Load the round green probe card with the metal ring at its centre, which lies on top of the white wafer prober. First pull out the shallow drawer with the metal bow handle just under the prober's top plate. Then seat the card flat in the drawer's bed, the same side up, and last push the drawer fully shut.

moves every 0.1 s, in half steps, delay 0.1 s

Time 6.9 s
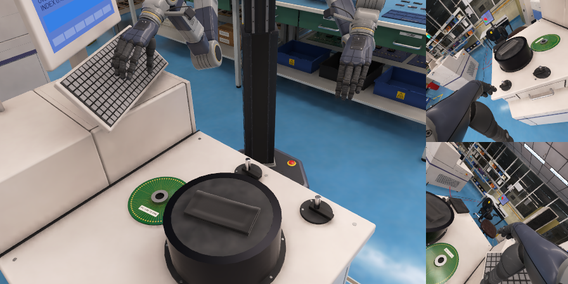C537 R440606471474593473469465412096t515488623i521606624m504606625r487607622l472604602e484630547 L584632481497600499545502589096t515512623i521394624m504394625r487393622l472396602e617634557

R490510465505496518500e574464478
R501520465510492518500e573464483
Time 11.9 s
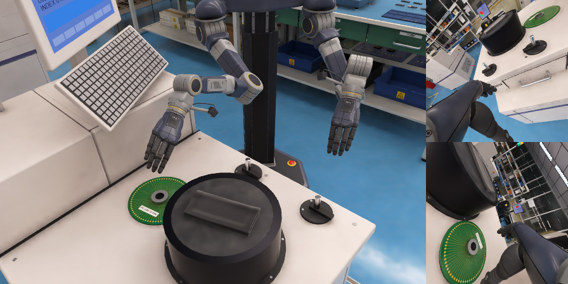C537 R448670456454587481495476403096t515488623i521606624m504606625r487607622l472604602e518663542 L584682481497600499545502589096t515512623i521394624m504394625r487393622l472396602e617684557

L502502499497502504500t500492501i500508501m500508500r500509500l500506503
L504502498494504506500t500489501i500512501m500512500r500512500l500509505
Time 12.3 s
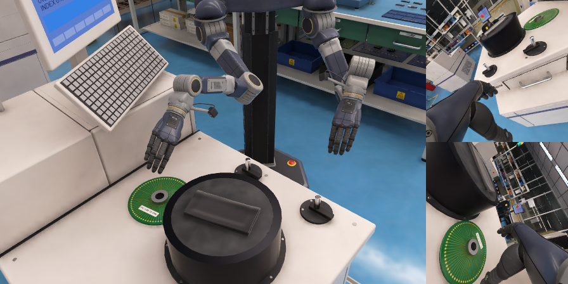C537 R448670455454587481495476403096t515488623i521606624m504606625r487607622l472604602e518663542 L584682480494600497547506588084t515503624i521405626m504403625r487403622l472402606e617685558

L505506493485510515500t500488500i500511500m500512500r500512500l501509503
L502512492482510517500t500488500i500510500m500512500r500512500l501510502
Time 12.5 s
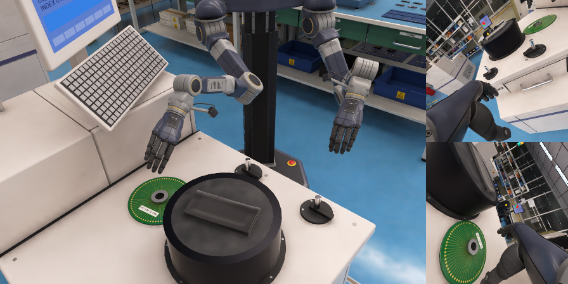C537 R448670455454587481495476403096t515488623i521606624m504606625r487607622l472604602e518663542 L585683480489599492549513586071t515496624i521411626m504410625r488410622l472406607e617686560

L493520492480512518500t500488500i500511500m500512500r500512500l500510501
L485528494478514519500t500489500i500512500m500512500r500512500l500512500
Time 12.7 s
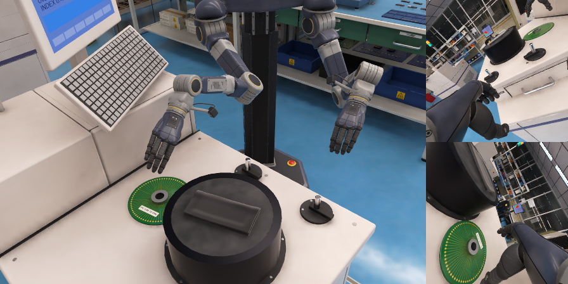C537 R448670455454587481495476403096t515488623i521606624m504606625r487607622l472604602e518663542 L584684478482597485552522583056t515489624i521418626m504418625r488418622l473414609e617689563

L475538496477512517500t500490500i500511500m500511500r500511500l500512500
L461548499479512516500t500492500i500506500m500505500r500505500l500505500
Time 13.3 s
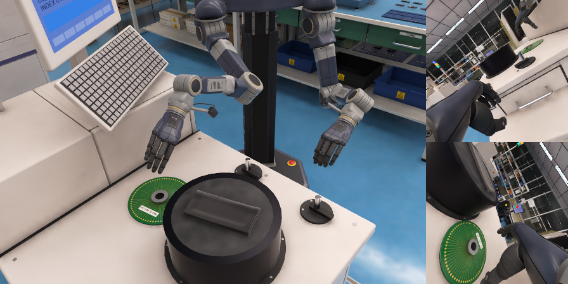C537 R448670455454587481495476403096t515488623i521606624m504606625r487607622l472604602e518663542 L571699477464588468556548568033t515478625i521431626m504430625r488430622l473428609e608699578

L440542519486506508500i500499500
L441538521488506507500
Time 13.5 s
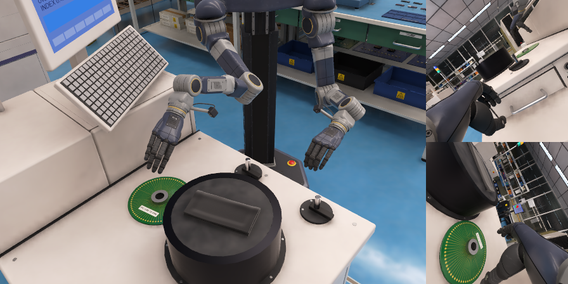C537 R448670455454587481495476403096t515488623i521606624m504606625r487607622l472604602e518663542 L564704478460584465556553564029t515475624i521432625m504431625r488430622l473428609e605701582

L442532523488506507500
L445528521489504508500
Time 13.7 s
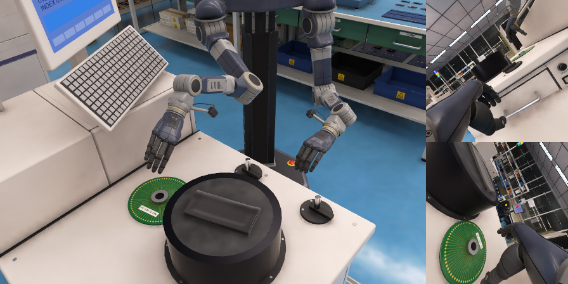C537 R448670455454587481495476403096t515488623i521606624m504606625r487607622l472604602e518663542 L559707480458583463556556561030t515476624i521431625m504431625r488430622l473428609e602703586

L452530512492502507500
L458534502495502503500
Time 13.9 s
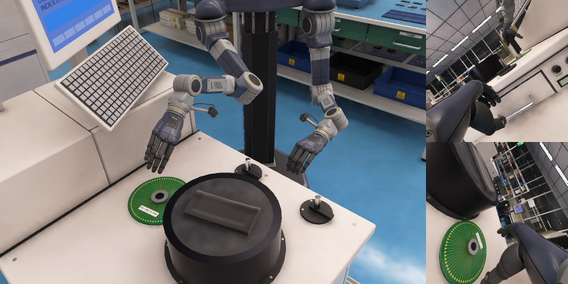C537 R448670455454587481495476403096t515488623i521606624m504606625r487607622l472604602e518663542 L552710482455579460555561557030t515476624i521431625m504431625r488430622l473428609e600703590

L465536494
L474536487
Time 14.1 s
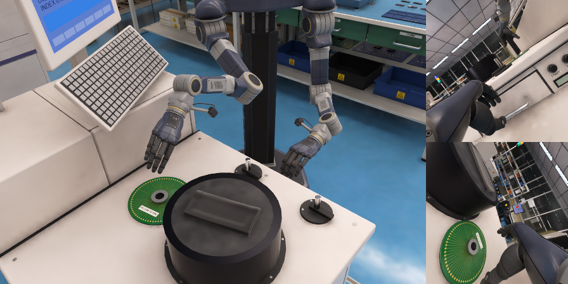C537 R448670455454587481495476403096t515488623i521606624m504606625r487607622l472604602e518663542 L547715482453578459555562556030t515476624i521431625m504431625r488430622l473428609e599704591

L481532485
L483528486
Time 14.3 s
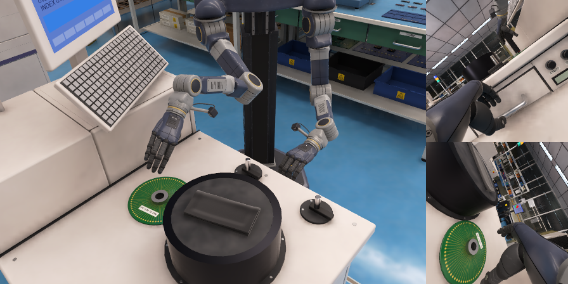C537 R448670455454587481495476403096t515488623i521606624m504606625r487607622l472604602e518663542 L545718480453578459555562556030t515476624i521431625m504431625r488430622l473428609e599703589

L484522488
L485520490
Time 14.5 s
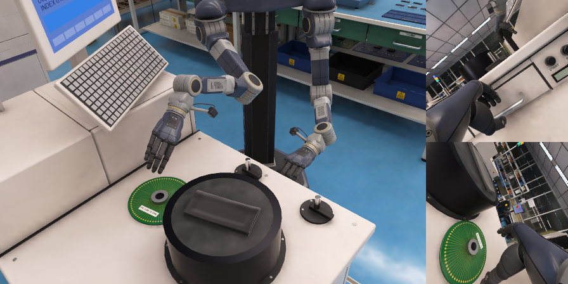C537 R448670455454587481495476403096t515488623i521606624m504606625r487607622l472604602e518663542 L543722478453578459555562556030t515476624i521431625m504431625r488430622l473428609e599703587

L489518492
L492514493
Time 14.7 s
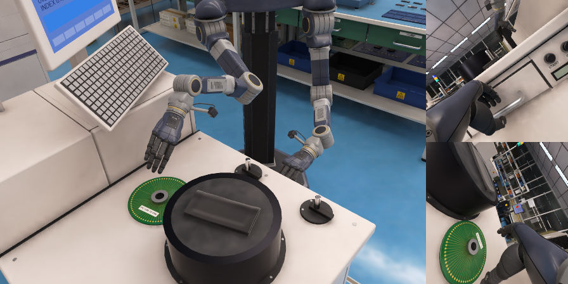C537 R448670455454587481495476403096t515488623i521606624m504606625r487607622l472604602e518663542 L541725477453578459555562556030t515476624i521431625m504431625r488430622l473428609e599703586

L493512495
L494510497
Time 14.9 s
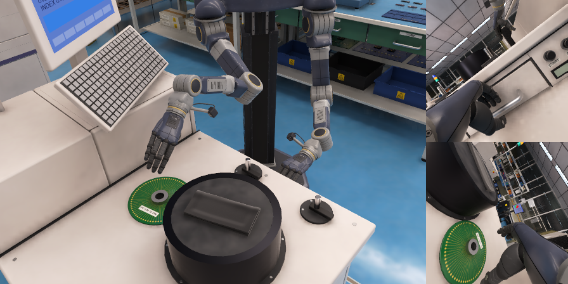C537 R448670455454587481495476403096t515488623i521606624m504606625r487607622l472604602e518663542 L540726476453578459555562556030t515476624i521431625m504431625r488430622l473428609e599702585

L494506497
L496504497
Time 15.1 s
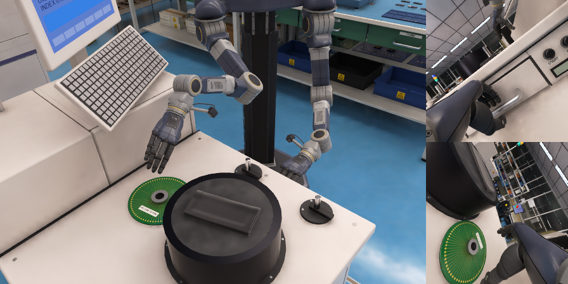C537 R448670455454587481495476403096t515488623i521606624m504606625r487607622l472604602e518663542 L539728475453578459555562556030t515476624i521431625m504431625r488430622l473428609e599702584

hold
hold
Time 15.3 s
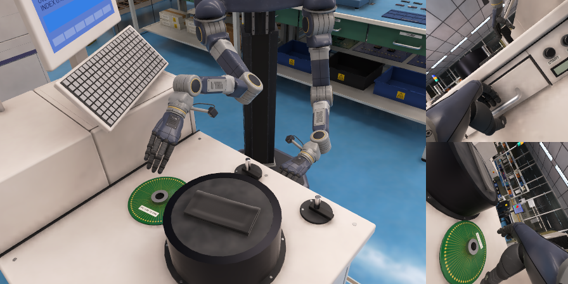C537 R448670455454587481495476403096t515488623i521606624m504606625r487607622l472604602e518663542 L539728475453578458555563556030t515476624i521431625m504431625r488430622l473428609e599702583

hold
L499498503
Lt500496500i500505500m500504500r500504500l500504500
Lt500495500m500505500r500505500l500505500
Lt500495500i500506500m500505500r500505500l500505500
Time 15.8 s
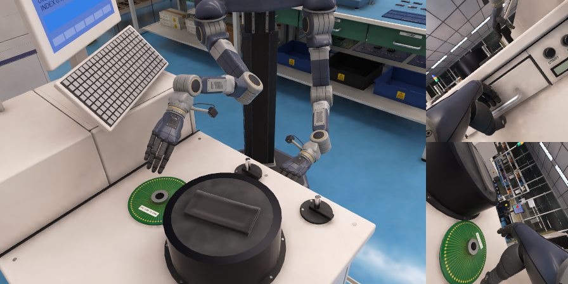C537 R448670455454587481495476403096t515488623i521606624m504606625r487607622l472604602e518663542 L539728475453578458555563556029t515475625i521431626m504431625r488431622l473429609e599702583

Lt500495500i500506500m500505500r500505500l500505500
Lt500496500i500506500m500505500r500505500l500505500
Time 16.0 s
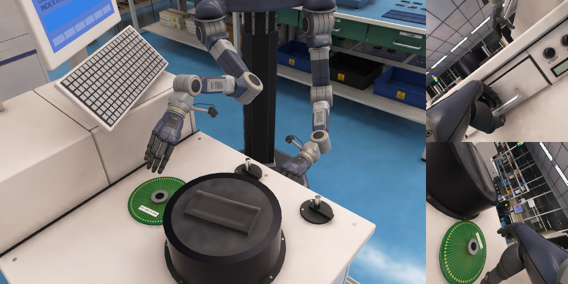C537 R448670455454587481495476403096t515488623i521606624m504606625r487607622l472604602e518663542 L539728475453578458555563556021t515472624i521435626m504435625r488435622l473433609e599702583

Lt500496500i500506500m500505500r500505500l500505500
Lt500495500i500506500m500505500r500505500l500505500
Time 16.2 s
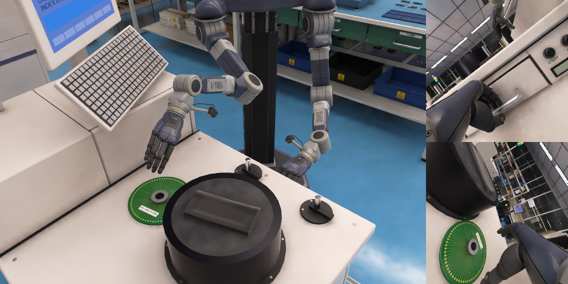C537 R448670455454587481495476403096t515488623i521606624m504606625r487607622l472604602e518663542 L539728475453578458555563556015t515469625i521439626m504438625r488438622l472436609e599702583

Lt500495500i500506500m500505500r500505500l500505500
Lt500495500i500506500m500505500r500505500l500505500
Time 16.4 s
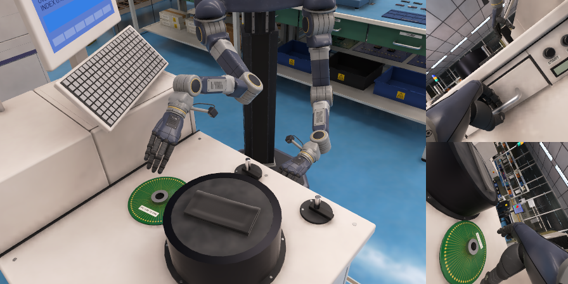C537 R448670455454587481495476403096t515488623i521606624m504606625r487607622l472604602e518663542 L539728475453578458555563556010t515466625i521443626m504441626r488441622l472439609e599702583

Lt499500500i500501500m500506500r500506500l500505500
Lt500498499i500504498m500501499r500501499l500507500
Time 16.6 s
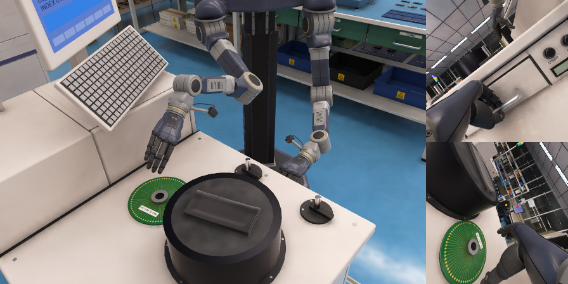C537 R448670455454587481495476403096t515488623i521606624m504606625r487607622l472604602e518663542 L539728475453578458555563556006t515465625i521444627m504444626r487443622l472442609e599702583

Lt502481493i499512495m500504497r500504498l500506500
Lt504465483i498520491m500507495r501506498
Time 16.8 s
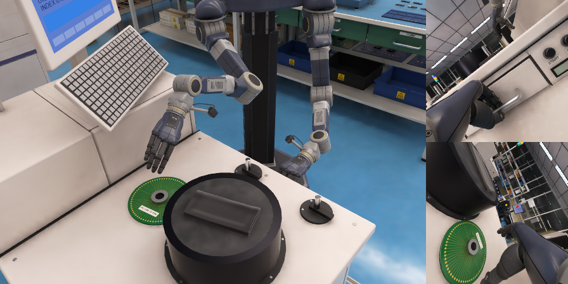C537 R448670455454587481495476403096t515488623i521606624m504606625r487607622l472604602e518663542 L539728475453578458555563556006t515466625i521445626m504446626r487444623l472446609e599702583

Lt506456474i498525488m501511494r501506497l502504499
L503498505r501506497
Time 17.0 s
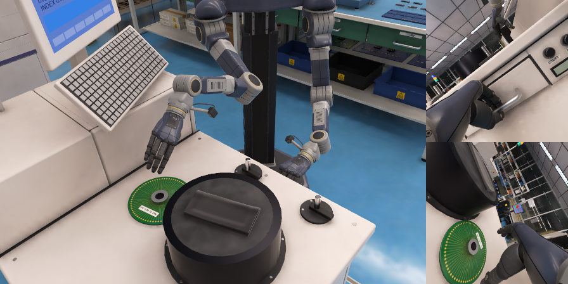C537 R448670455454587481495476403096t515488623i521606624m504606625r487607622l472604602e518663542 L538728475453578458555562555003t515464624i521446626m504446625r487445622l472447610e599702583

L511498512r501506497l501505498
L520496521i498524487r501506498
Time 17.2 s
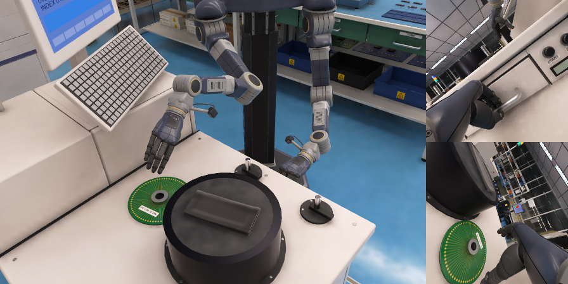C537 R448670455454587481495476403096t515488623i521606624m504606625r487607622l472604602e518663542 L539728475454578458555562555000t515462624i521447626m505447624r487445621l472447610e599702583

L531496531t506459475l502505498
L539496538
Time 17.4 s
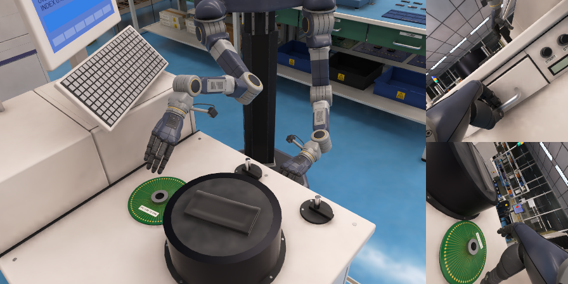C537 R448670455454587481495476403096t515488623i521606624m504606625r487607622l472604602e518663542 L540728477454578458556562555000t515462624i521447626m505447624r487445622l472447610e599703585

L548496547
L555496554
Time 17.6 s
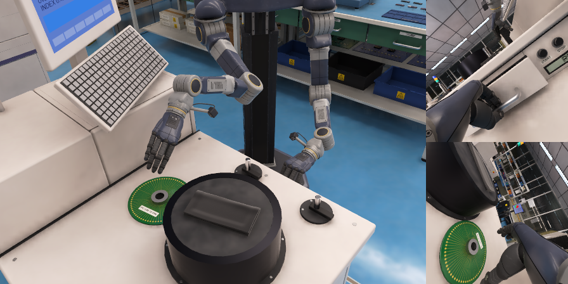C537 R448670455454587481495476403096t515488623i521606624m504606625r487607622l472604602e518663542 L544728481454578458556562555000t515462624i521448625m505447624r488446622l472447610e598704590

L563496561
L569496567
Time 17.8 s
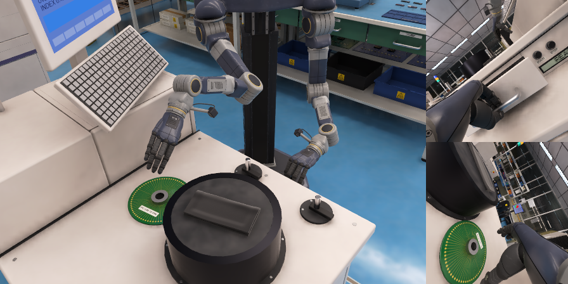C537 R448670455454587481495476403096t515488623i521606624m504606625r487607622l472604602e518663542 L549728485454578458556563555000t515462624i521448625m505447624r488446622l472447610e597705597

L569496567
L565496565
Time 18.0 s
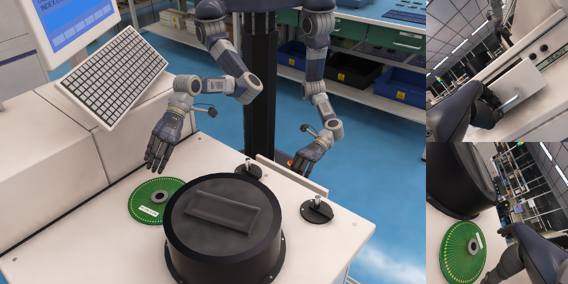C537 R448670455454587481495476403096t515488623i521606624m504606625r487607622l472604602e518663542 L558728494454578458555563555000t515463624i521448625m505447624r488446622l472447610e594705605

L559496559
L554496553i498523488m500508496r501506497
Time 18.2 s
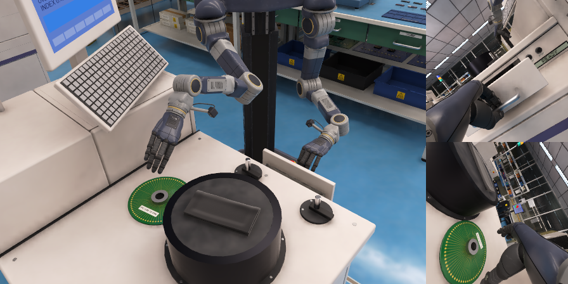C537 R448670455454587481495476403096t515488623i521606624m504606625r487607622l472604602e518663542 L565728501454578457555563555000t515463624i521448625m505447624r488446622l472447610e590705610

L549496548
L544496544
